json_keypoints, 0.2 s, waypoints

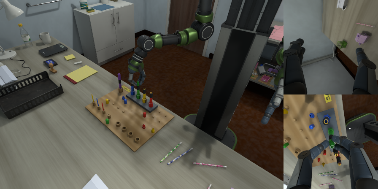R 396 -388 149, -4 3 -100, -95 31 4, 7, tips 0 -12 145, 12 11 146, -12 13 147. L 546 222 405, 86 0 -51, -51 0 -86, 126, tips 0 75 145, 12 -74 147, -12 -74 147. Base. Camera 1047 142 775, -60 -46 -65, -60 80 -1
{"right": {"points": [400.1, -391.4, 268.8, 408.4, -391.9, 148.3, 383.1, -383.6, 149.5], "thumb": [0.0, -12.1, 145.0], "index": [11.5, 10.8, 145.9], "middle": [-11.5, 12.7, 146.8]}, "left": {"points": [442.9, 222.2, 466.9, 508.5, 222.3, 342.7, 583.4, 222.5, 468.1], "thumb": [0.0, 75.2, 145.4], "index": [11.5, -74.1, 146.5], "middle": [-11.5, -74.1, 146.5]}, "base": [0.0, 0.0, 0.000]}

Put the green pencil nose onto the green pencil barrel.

{"right": {"points": [392.9, -386.1, 266.9, 403.7, -388.3, 146.8, 379.8, -383.2, 147.0], "thumb": [0.0, -12.2, 145.1], "middle": [-11.5, 12.1, 146.8]}, "left": {"points": [442.1, 222.0, 467.0, 507.8, 222.1, 342.8, 582.6, 222.2, 468.3]}, "base": [-0.5, 0.0, 0.000]}
